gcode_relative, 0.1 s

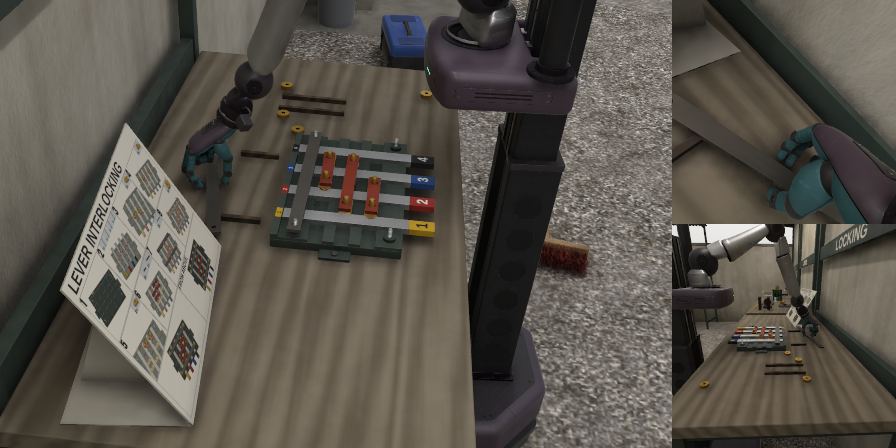R 583 135 17, -11 2 -99, 98 15 -11, 37, tips 15 21 125, 23 73 125, 6 72 125, -10 40 66, -22 39 60. Base. Camera 354 1506 951, -2 -80 -60, -100 -1 5

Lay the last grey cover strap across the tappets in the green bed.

G91 G1 X0.0 Y0.0 Z0.0 A0.0 B0.0 C0.0 S30.5
M100 (thumb) 0.0 4.8 0.0
M100 (index) 0.0 -4.2 0.0
M100 (middle) -0.1 -5.5 -0.3
